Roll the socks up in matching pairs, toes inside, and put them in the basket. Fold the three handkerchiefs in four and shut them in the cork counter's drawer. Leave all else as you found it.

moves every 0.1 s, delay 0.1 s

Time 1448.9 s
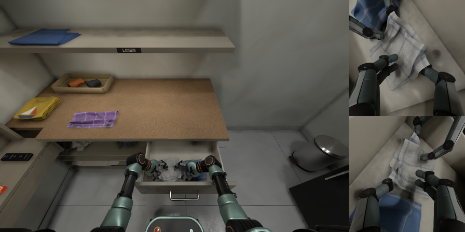C548 R506710324427568507461450577036t500473646i512526647m488526647e551634249 L480710325549587507446536424036t500527645i512474646m488474646e449634245 E500548

R504498498 L496498498500500502500
R506498498500500498500 L495498498500500503500
R506499498 L494498498500500503500
R505499498500500498500 L495499497500500502500
R505498497 L495499497500500502500
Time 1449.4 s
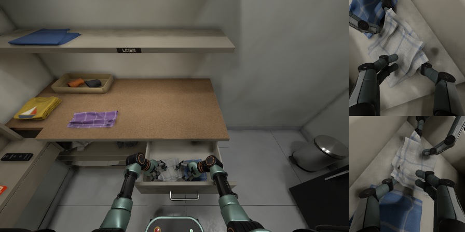C548 R508710324429570507459451577036t500473646i512526647m488526647e552634248 L478710324545589507445534424036t500527645i512474646m488474646e449634244 E500548

R505497497501500499500 L495498497500500503500
R505498498501500499500 L495498497
R505497499500500499500 L496498497500500502500
R505497498 L496498498500500503500
R505497498500500499500 L497498499
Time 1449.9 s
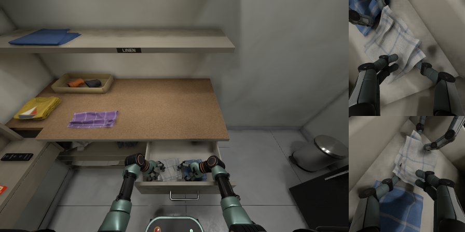C548 R511709323430571507458451577036t500473646i512526647m488526647e553634246 L475709323542591507444531424036t500527645i512474646m488474646e448634243 E500548

R506498498500500498500 L497498498500500502500
R506498498 L496498497500500503500
R505497498500500499500 L496497497
R504493499500501499500 L497494498
R503490500499501498500 L497491499500499499500
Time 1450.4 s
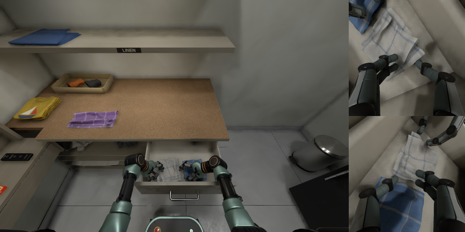C548 R514707322432573508457452577036t500473646i512526647m488526647e554634244 L473708322538592507443529424036t500527645i512474646m488474646e449634241 E500548

R502489500498502498500 L498489500499498499500
R501489500 L498488500499497499500
R501489500499502499500 L499488500499498498500
R502489500498502499500 L499489499499498498500
R501488500498502499500 L498489500499498498500
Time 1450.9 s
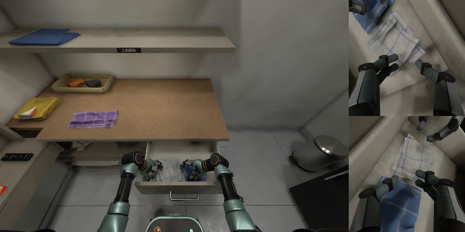C548 R515703323434575508459455579036t500473646i512526647m488526647e554635243 L473703322540591507446529421036t500527645i512474646m488474646e448634240 E500548

R501488501 L498488500499498498500
R501489501499501499500 L498488499499498498500
R502490500498502498500 L499489499499498499500
R501493500 L499494499
L500497500
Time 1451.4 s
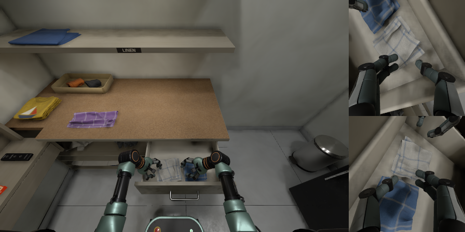C548 R515697323436577507460459582036t500473646i512526647m488526647e553635242 L472698322542591506450529419036t500527645i512474646m488474646e447634239 E500548

hold
R500499499
R501497499t500503500i500497500m500497500 L500497499500499499500t500497500i500503500m500503500
R503488501500503500500t500504499i500497499 L499488502501497498500t500496499i500502500
R505479503500505499500t500502500i500497500m500498500 L497479504501494497500t500498500
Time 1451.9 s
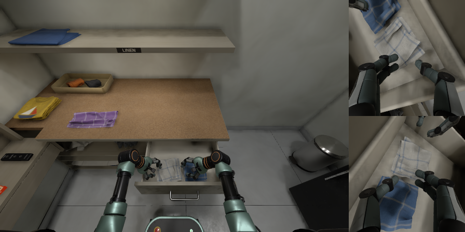C548 R516695324436577508461459583032t500475645i512524647m488524647e553635241 L472696323543590508452530418032t500525645i512475646m488476646e446634239 E500548

R506474505499507498500t500505499i500496499m500497499 L497474505500493497500t500496499i500503500m500503499
R507473505499507498500t500500501i500499500m500499500 L496473505500493496500t500490497i500507498m500507498
R507472505499507499500t500499500m500500501 L496472506501493496500t500499500i500501500m500501500
R507473505499506499500m500501500 L497473505500494496500t500503501i500499501m500498501
R506473505499507498500t500499500m500501500 L497473505500494496500t500506502
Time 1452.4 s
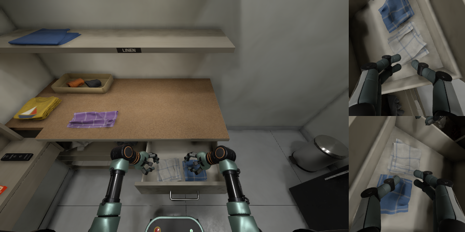C548 R520682327440579514471462587030t500476645i512522646m488523647e554635239 L470682326547587514464533413025t500521644i512478646m488479646e442635239 E500548

R506473506500507498500 L497473506501493496500
R505475509500507499500 L498474510500492497500
R505476514499508499500 L499476514499492498500
R505476517499509499500 L500476517499491498500
R504476518499509499500 L500477518500491498500
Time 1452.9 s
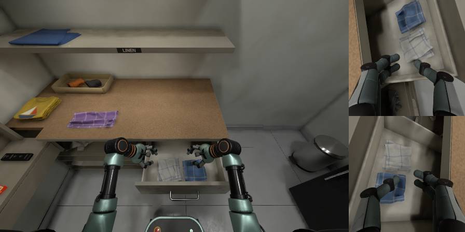C548 R523669333445580522482463591030t500476645i512522646m488523646e554635242 L469669332549585520479534408030t500524645i512477647m488478646e440635243 E500548

R504477517499509499500 L500477517500491498500
R504477516499508500500 L500477516500491498500
R505476517499509500500 L501476517500491498500
R505476517499509499500 L501476517499491498500
R504477517499509499500 L500476517499492498500
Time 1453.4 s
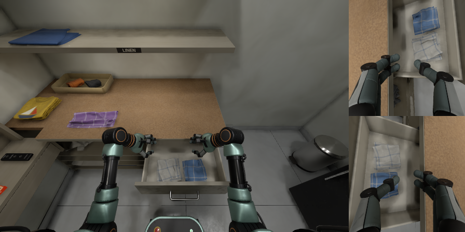C548 R525658341449581528496465594030t500476646i512522646m488523646e554634248 L469658341549583527494534406030t500524645i512477647m488478646e441634248 E500548

R503478517499508499500 L500478517499492499500
R502484521497506496500 L501484521498494502500
R501490527496503494500 L503491526497496505500
R500495530495502492500 L503495530496498507500
R500496531495502492500 L503495530495498508500
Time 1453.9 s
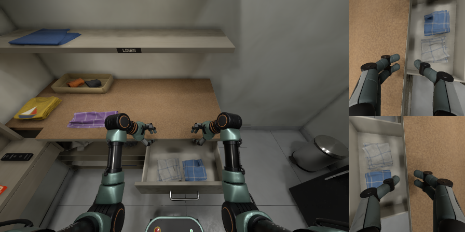C548 R527650353457586528503470595030t500476646i512522646m488523646e550631261 L470650353543586529503530405030t500524645i512477647m488478646e445631261 E500548

R500495530496502492500 L503495529495498508500
R500494529496502492500 L503495529495498508500
R499494529496503492500 L503494528495498508500
R499495530495503492500 L503494529496498508500
R499495529495502493500 L503495529496498508500
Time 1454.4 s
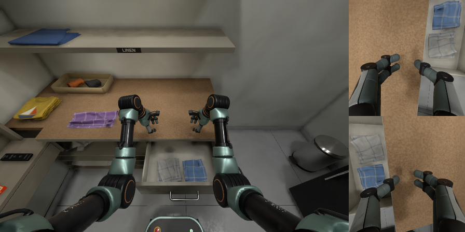C548 R527649371473594521504479598030t500476646i512522646m488523646e545619283 L471648370528594520502521402030t500524645i512477647m488478646e453620282 E500548

R500495527496502493500 L503495527496498507500
R501496517498501495500 L502496516498498505500
hold
R500498498 L500498498
hold
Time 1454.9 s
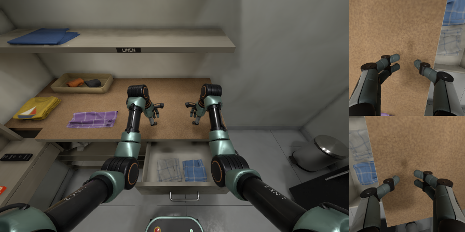C548 R527647378480596517504483599030t500476646i512522646m488523646e544612291 L472647377520596517503517402030t500524645i512477647m488478646e454613290 E500548

hold
R500499500
R500499500 L500500500
R500499500 L500500500
hold
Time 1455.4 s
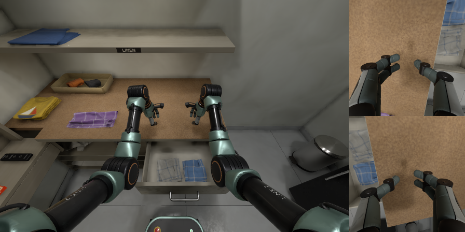C548 R527647378480596517504483598030t500476646i512522646m488523646e544612291 L472648377520596518503517402030t500524645i512477647m488478646e454613290 E500548

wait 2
B501504500
B502511500
B504520500
B505528500
B506535500
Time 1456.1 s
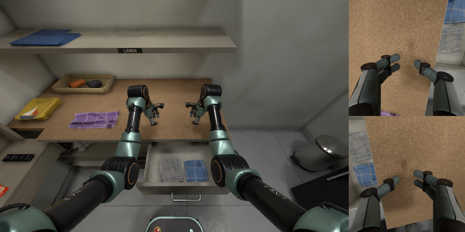C548 R526648379479596517504483598030t500476646i512522646m488523646e542612292 L471647377520596518503518402030t500524645i512477647m488478646e453613291 E500548

B508542500
B509548500
B510554500
B511558500
B512563500
